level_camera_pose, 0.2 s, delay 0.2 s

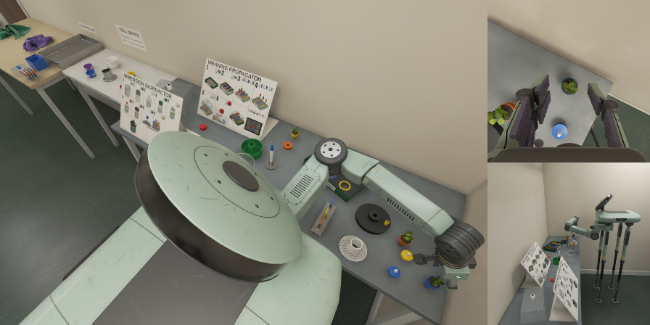R 558 822 214, 37 93 -6, -15 0 -99, 56. Base. Camera 1736, -4 78 63, 100 5 0
R639705303537593494485500401056 B500500500

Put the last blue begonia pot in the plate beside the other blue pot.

R639711303537593494485500401056
